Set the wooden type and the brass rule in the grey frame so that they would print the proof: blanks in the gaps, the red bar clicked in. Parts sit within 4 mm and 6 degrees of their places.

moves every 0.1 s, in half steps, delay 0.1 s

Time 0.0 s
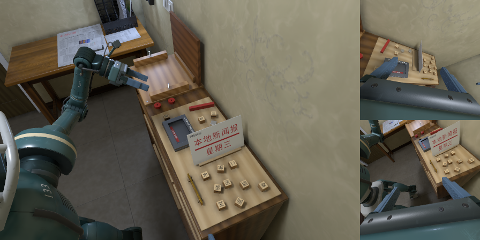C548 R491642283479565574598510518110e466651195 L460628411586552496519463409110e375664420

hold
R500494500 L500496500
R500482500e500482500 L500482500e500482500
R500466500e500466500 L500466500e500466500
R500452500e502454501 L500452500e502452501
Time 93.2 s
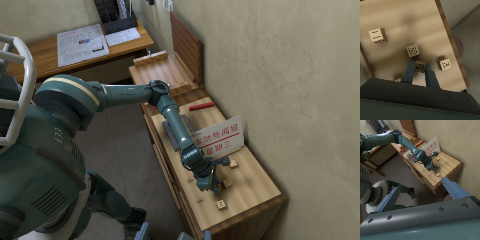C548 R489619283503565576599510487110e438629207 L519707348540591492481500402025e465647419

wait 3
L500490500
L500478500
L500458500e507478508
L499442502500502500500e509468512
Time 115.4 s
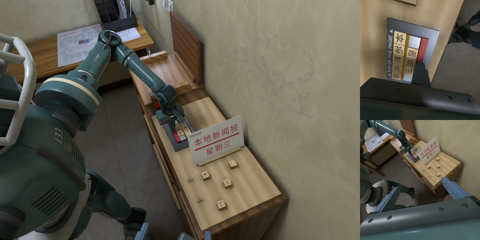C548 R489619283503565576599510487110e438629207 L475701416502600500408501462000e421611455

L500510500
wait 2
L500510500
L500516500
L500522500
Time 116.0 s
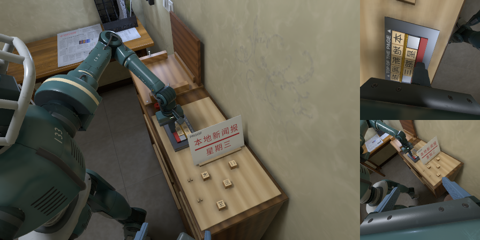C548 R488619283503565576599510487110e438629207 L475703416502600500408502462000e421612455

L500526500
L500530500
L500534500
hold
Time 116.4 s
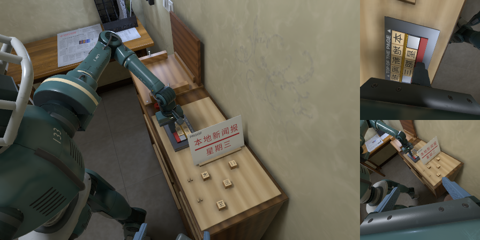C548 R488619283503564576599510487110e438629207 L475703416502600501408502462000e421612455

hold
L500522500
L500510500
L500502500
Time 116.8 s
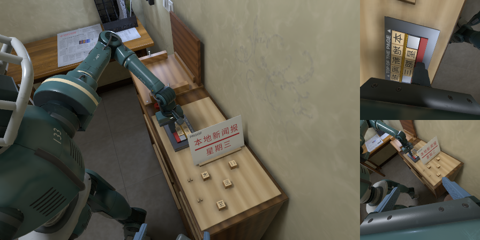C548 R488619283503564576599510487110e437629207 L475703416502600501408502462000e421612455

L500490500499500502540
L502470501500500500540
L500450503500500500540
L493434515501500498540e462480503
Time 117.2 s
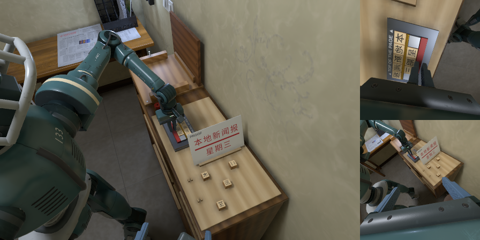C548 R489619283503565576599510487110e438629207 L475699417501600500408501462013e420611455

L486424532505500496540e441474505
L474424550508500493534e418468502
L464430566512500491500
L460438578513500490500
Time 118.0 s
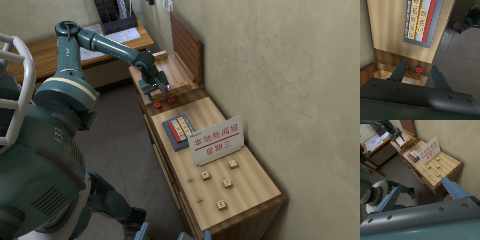C548 R488619283503565576599510487110e438629207 L462671440512598513409516463060e388598451

L488472529508500496500
L496486512
L498496503
hold
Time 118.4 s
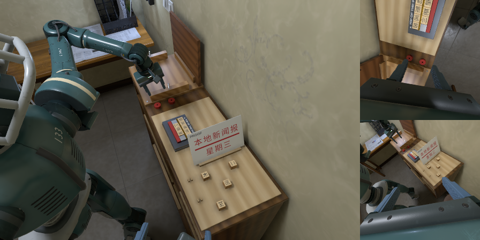C548 R489619283503565576599510487110e438629207 L460666446514597517409520463060e380595448

hold
hold
hold
hold
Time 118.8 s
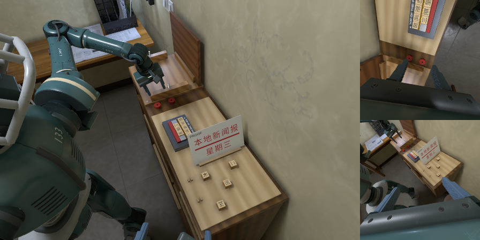C548 R489619283503565576599510487110e438629207 L460666446514597517409520463060e380595448

hold
hold
hold
hold
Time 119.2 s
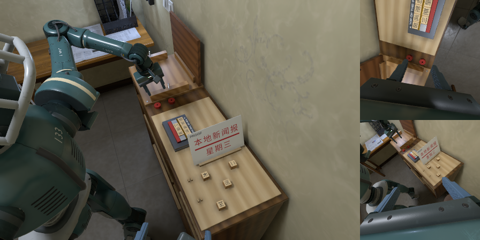C548 R489619283503565576599510487110e438629207 L460666446514597517409520463060e380595448

done
